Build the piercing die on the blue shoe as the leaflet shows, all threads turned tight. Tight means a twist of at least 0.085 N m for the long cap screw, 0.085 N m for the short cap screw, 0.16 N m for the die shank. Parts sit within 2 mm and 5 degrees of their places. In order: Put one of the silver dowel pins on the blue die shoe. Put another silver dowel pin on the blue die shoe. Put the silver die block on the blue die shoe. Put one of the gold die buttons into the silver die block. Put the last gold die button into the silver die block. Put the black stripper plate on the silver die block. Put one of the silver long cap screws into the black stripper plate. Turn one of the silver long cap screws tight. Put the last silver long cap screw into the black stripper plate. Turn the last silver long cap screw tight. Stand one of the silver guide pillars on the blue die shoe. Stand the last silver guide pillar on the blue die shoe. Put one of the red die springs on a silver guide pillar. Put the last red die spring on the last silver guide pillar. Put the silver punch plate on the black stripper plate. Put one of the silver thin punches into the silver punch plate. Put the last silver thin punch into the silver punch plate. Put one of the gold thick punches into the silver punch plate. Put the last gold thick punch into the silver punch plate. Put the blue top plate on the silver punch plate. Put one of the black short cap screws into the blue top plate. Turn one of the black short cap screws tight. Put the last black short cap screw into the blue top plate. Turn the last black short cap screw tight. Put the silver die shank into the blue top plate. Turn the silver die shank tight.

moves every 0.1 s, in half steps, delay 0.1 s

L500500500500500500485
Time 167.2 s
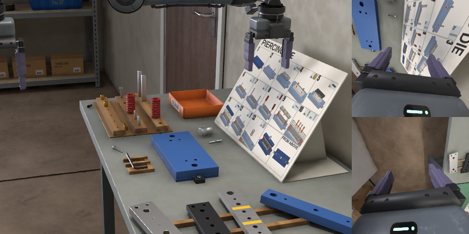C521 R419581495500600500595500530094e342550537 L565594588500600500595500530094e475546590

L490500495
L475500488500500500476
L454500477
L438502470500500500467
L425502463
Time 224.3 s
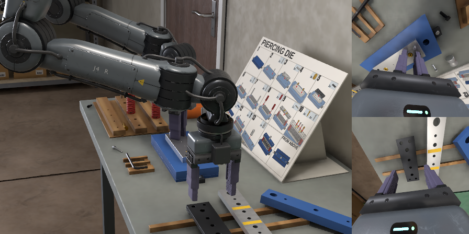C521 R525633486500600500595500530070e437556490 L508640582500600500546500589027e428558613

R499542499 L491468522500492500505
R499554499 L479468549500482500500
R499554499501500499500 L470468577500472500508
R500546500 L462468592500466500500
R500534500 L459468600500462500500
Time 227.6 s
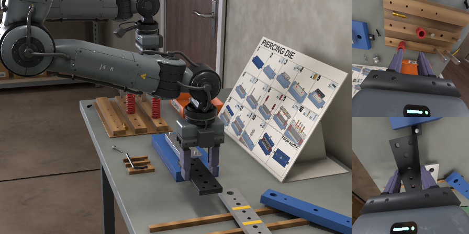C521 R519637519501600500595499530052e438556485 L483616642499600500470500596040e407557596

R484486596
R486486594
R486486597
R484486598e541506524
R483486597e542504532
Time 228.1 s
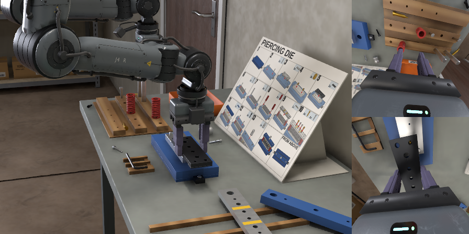C521 R515634545501600500595499530052e447558488 L483616642499600500470500596040e407557596

R486488594e538502541
R486488591501500501500e533498548
R488496573
R492504551
R496514525
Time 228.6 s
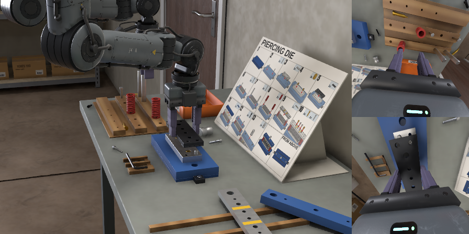C521 R511633568500600500595500530052e457558498 L483616642499600500470500596040e407557596

R500516508
R500508500
R500500500
hold
hold
hold
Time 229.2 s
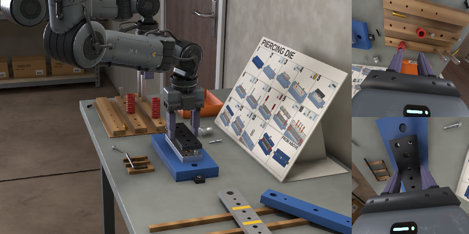C521 R511636571500600501595500530052e457558502 L483616642499600500470500596040e407557596

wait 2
R501502499
R503508500
R501508501
R501504501
R500502500
R500500500
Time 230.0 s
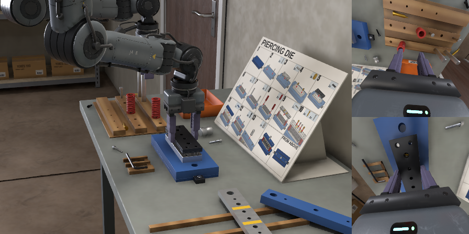C521 R511638571500600501595500530052e457558503 L483616642499600500470500596040e407557596

hold
R501498501
hold
hold
R500500500
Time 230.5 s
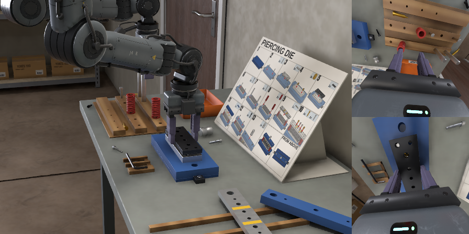C521 R511639571500600501595500530052e457558503 L483616642499600500470500596040e407557596

R500504500
R500504500
R501502501
hold
hold
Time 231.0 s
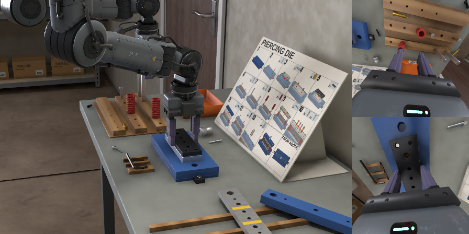C521 R511640571500600501595500530052e457557504 L483616642499600500470500596040e407557596

hold
R500500500501500501512
hold
hold
hold
R499502499500500500500
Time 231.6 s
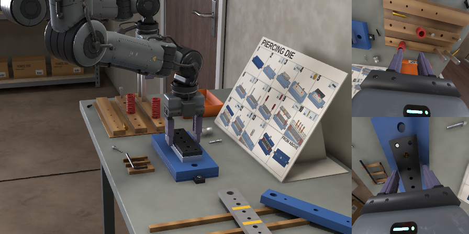C521 R511640571500600501595500530064e457557504 L483616642499600500470500596040e407557596

hold
R500492497500498500488 L499502493500490500500
R502474496500494500500 L495508477500476500500
R505464476500478500476 L492516456500458500497
R512462448500450500500 L487524436501442499500
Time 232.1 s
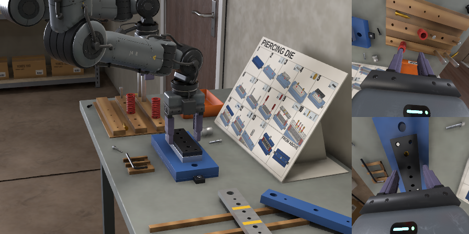C521 R511637570500600501594500534064e457558500 L483617638499600500458500591040e403556597

R519462420499426501462 L484530420500426500500
R521458405499408501500 L480534407499412499500
R526454398500400500490 L480536399499404499500
R526454395500398500500 L478538396499402499500
R526456395500396500500 L479538397500402500500
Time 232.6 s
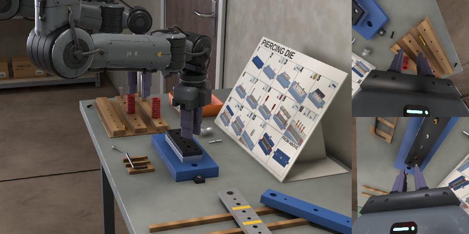C521 R516626549500600500551500586024e452558486 L479625617500600500410500544037e391553603

R524456396500396500500 L479536400500402500500e497500514
R523456400500400500500 L480534404500406500500e504502496
R521460407497410500500 L483530413500414500500e511502474
R520466422497422500500 L486526426500428500500e512502459
R517472436500436500500 L490522439500442500500e508500455
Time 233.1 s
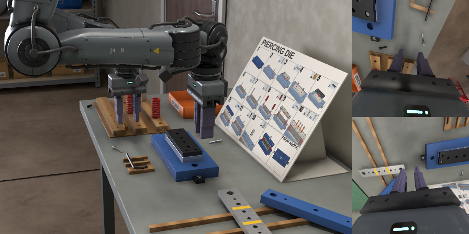C521 R522614522500600500460500592024e440557489 L473635591500600500410500457037e390553603

R510480455500452500500 L491516457500456500500
R507486469499468501500e507498534 L494510470500470500500
R506492483499482501500 L497506481500484500500
hold
R500500500500498500500
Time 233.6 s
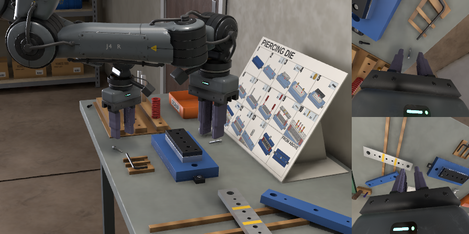C521 R525609510500600500427500568024e440556500 L471639579500600500432500427037e392553594

L500500500500500500500
R500500500
hold
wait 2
L499512501500500500483
L500528503500498500500
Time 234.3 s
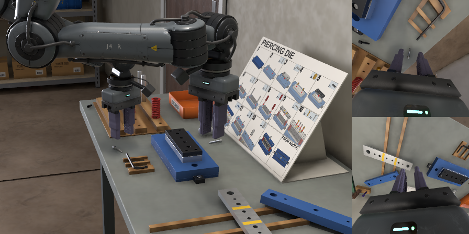C521 R525609510500600500426500567024e440556500 L470639579500600500432500427037e392553594

L501536501
L501538501500498500500
L500536503
L500530500
L499520499
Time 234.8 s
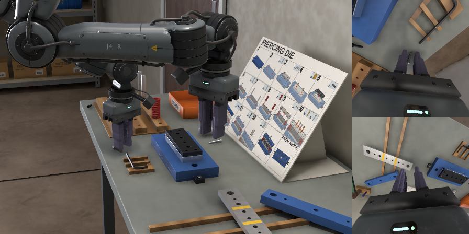C521 R525609510500600500426500567024e440556500 L470648580499600500433500426020e394552588

L500512500
L500506500
hold
L500500500
L500500500500500500480
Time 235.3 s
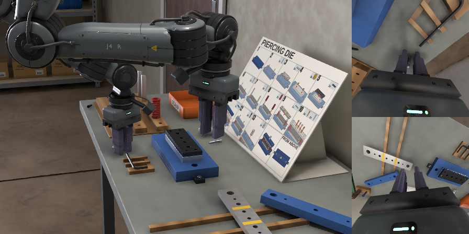C521 R525609510500600500426500567024e440556500 L470652580500600500433500426020e395552587

hold
hold
hold
hold
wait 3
L499482501
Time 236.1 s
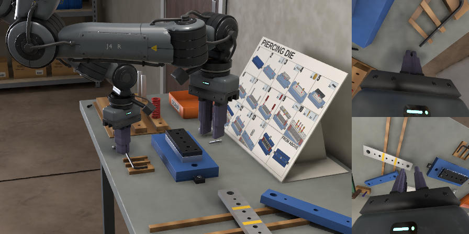C521 R525609510500600500426500567024e440556500 L470652580500600500433500426003e395552587

L500462500500504500500e484500521
L500454500500520500500e485506543
L503454500501540501500
L504462499506568503500
L506470497507592505500
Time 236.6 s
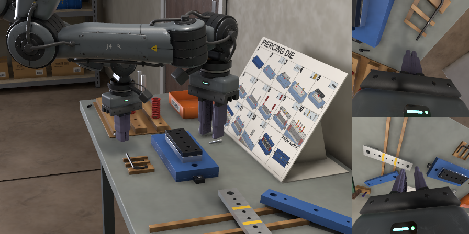C521 R525609510500600500426500567024e440556500 L471641580500600501418500442003e392553595

L506476500507600505500
L507476499507604502500
L506476497507604499500
L507474496507602499500
L510474496507600496500
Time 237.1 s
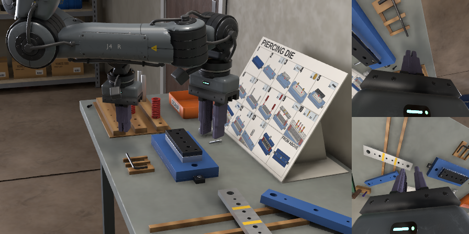C521 R525609510500600500426500567024e440556500 L472634579504600509406500535003e400555621

L513476496510596491500e539484581
L514478495512588484500e565478595
R500500503 L516480496514580477500e589470595
R492498512 L514484495513568472500e596468575
R484498521 L513486493510556469500e587472548
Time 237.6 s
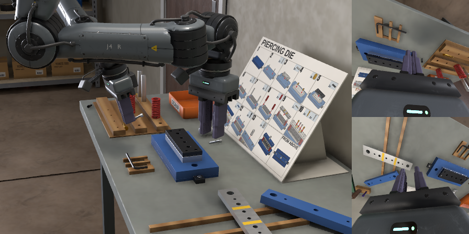C521 R525609511500600500426500568024e439556500 L477628578530595509469501595003e422548648

R473496536 L514486495509550462500e558482522
R462494556 L516484494506550451500e532490508
R449492574 L517482492501550442500
R438492586 L520480490496548439500
R435490595 L519478485489548437500
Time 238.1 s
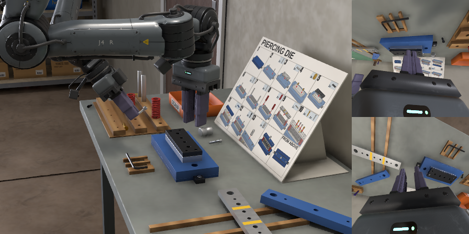C521 R515607525500600500426500568024e435556496 L481624576566575491513500599003e431545652

R434490596 L514476482483550440500e488488519
R434490596 L509476483478548444500
R434490596 L504478483474546451500e497496506
R436490593 L505482485475540458500e494504497
R441490587 L500486489479532468500
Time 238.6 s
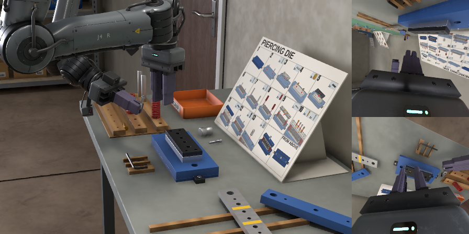C521 R495604554500600500426501568024e437556490 L484617571580525445557499582003e429543656

R447492576 L500488492481524477500
R459494562 L502490493486516485500
R470496547 L500494494492510491500
R479496533e505500520
R488498519
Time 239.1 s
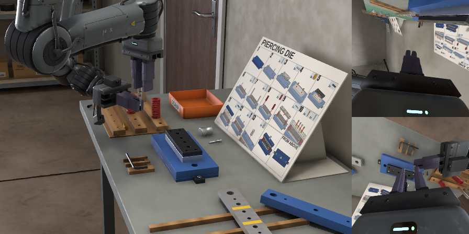C521 R485603568500600500426500568024e442557493 L484615570573508433568499574003e430544654

R494498508
hold
hold
hold
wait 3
R500512500
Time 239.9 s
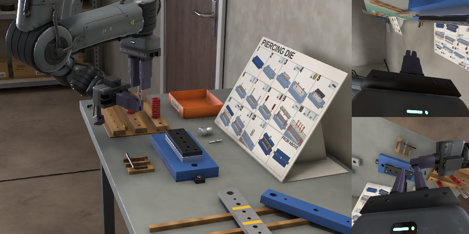C521 R484602570500600500426500568024e442557495 L484615570574508433568500574003e430544654

R499522499
R499522499
R499514501
R501508501
hold
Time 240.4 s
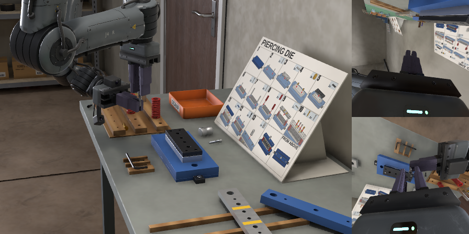C521 R483606570500600500426500568024e444558493 L484615570574508433568500574003e430544654

R500500500
R497500500500500500476
hold
R500500500
hold
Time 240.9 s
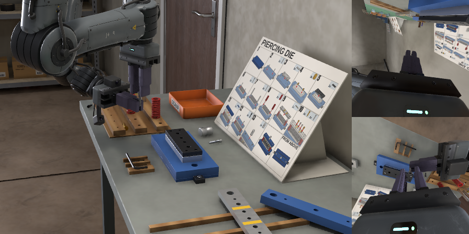C521 R483607570500600500426500567024e445558493 L484615570574508433568500574003e430544654

hold
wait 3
L500500500500500500514
hold
hold
hold
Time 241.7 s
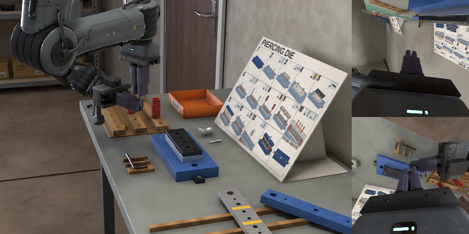C521 R483607570500600500426500568009e445558493 L484615570574508433567500574003e430544654

hold
hold
L497500503
L493500507
L487498512
